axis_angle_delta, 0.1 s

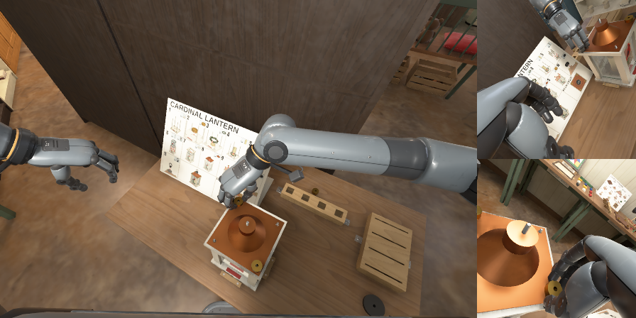R 392 5 1065, 0 -1 -100, -43 90 -1, 16, tips 16 30 123, 25 63 124, 6 62 124, -13 40 60. L 385 329 1168, -1 1 -100, -50 87 1, 45, tips 17 -16 123, 26 -77 125, 6 -77 125, -13 -40 66. Base. Head 1 53. Camera 124 1 1600, 60 1 -80, 2 -100 0

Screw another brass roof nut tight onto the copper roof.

right position: -0.1 0.0 -0.1; rotation: 0.02 -0.02 -1.00 24.5; gripper: 0.2; thumb: 0.2 1.3 -0.4; index: -0.1 -0.7 -0.2; middle: 0.0 -0.6 -0.3; ring: 0.0 0.1 -0.3
left position: 0.0 0.0 0.0; thumb: 0.0 0.0 0.0; index: 0.1 0.0 0.0; middle: 0.0 0.0 0.0; ring: 0.0 0.0 0.0
base: 0.0 0.0 0.0
